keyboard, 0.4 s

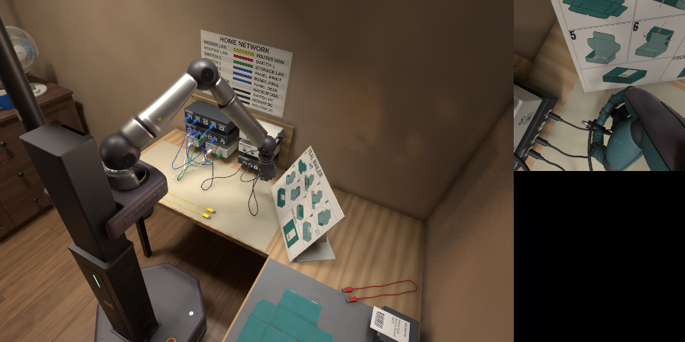R 98 852 1011, -42 71 57, 71 64 -28, 1, tips 18 35 106, 19 56 109, 6 46 62, -10 43 56, -22 42 51. Base. Camera 997, 6 64 76, 100 -9 0

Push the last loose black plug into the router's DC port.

> a10 f12 w65 e1 x1
